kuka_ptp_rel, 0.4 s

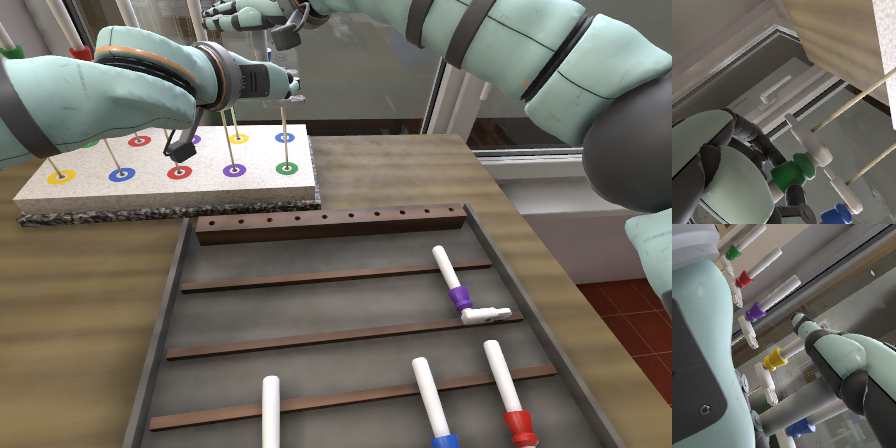R joints 123 39 -72 58 104 -53 16, 765 22 214, 34 16 -93, 64 68 36, 25, tips 46 87 63, 22 121 81, 3 129 86. L joints 113 52 -74 89 49 -35 -12, 757 9 196, 97 3 -25, -2 100 3, 10, tips 16 -23 90, 15 -54 92, 6 -38 53. Torso joints 74. Base. Head -9 23. Camera 288 -14 377, 69 -14 -71, -14 -99 6

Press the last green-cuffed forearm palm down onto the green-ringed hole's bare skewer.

R: PTP_REL {A1 -1.61, A2 -1.52, A3 0.61, A4 -2.76, A5 0.01, A6 1.11, A7 -2.84}
R: GRIP(24.9)
L: PTP_REL {A1 0.46, A2 -1.21, A3 -0.80, A4 -2.65, A5 0.84, A6 1.56, A7 -1.61}
L: GRIP(0.0)
